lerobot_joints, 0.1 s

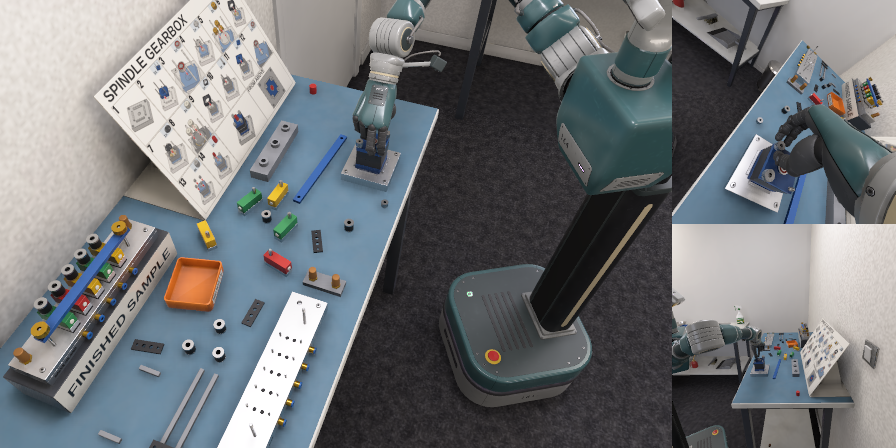R joints 137 53 -138 116 -54 37 158, 476 -115 104, -1 1 -100, 48 88 1, 14, tips 15 33 123, 24 62 125, 5 62 125, -10 43 56, -22 42 51. Torso joints 602. Base. Camera 713 699 915, -11 -60 -79, -99 17 0
{"j1.pos": 136.7, "j2.pos": 52.9, "j3.pos": -138.3, "j4.pos": 115.5, "j5.pos": -54.3, "j6.pos": 36.9, "j7.pos": 157.9, "grip.pos": 14, "thumb_x.pos": 14.7, "thumb_y.pos": 32.9, "thumb_z.pos": 123.5, "index_x.pos": 24.2, "index_y.pos": 61.9, "index_z.pos": 125.2, "middle_x.pos": 5.4, "middle_y.pos": 61.5, "middle_z.pos": 125.2, "ring_x.pos": -10.2, "ring_y.pos": 42.6, "ring_z.pos": 55.8, "little_x.pos": -21.9, "little_y.pos": 41.6, "little_z.pos": 51.2, "t1.pos": 602.4, "forward.pos": 0.0, "left.pos": 0.0, "turn_left.pos": 0.0}

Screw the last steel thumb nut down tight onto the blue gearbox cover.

{"j1.pos": 137.2, "j2.pos": 52.9, "j3.pos": -137.9, "j4.pos": 115.3, "j5.pos": -53.7, "j6.pos": 37.8, "j7.pos": 157.9, "grip.pos": 17, "thumb_x.pos": 14.7, "thumb_y.pos": 31.4, "thumb_z.pos": 123.2, "index_x.pos": 24.3, "index_y.pos": 62.4, "index_z.pos": 125.3, "middle_x.pos": 5.4, "middle_y.pos": 63.1, "middle_z.pos": 125.2, "ring_x.pos": -10.4, "ring_y.pos": 42.9, "ring_z.pos": 55.4, "little_x.pos": -21.5, "little_y.pos": 41.6, "little_z.pos": 51.3, "t1.pos": 602.5, "forward.pos": -0.1, "left.pos": 0.0, "turn_left.pos": 0.0}
